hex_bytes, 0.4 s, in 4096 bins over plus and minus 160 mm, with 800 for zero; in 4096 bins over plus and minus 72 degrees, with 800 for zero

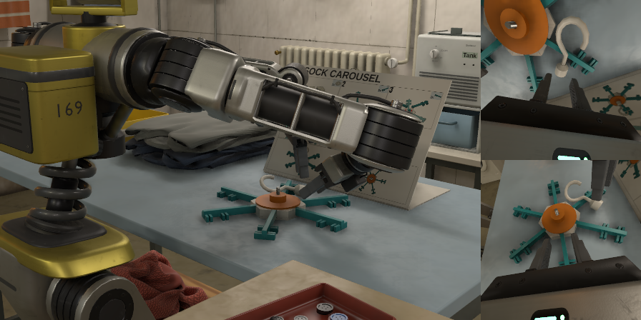R 147 400 1232, -56 65 52, 68 0 73, 40. L 139 403 1386, 12 99 1, -9 0 100, 36. Base. Camera 1269, 0 26 96, 100 0 0

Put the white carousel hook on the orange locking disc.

800800800800800800A3A8287EE9A28017F3800AC4800800800
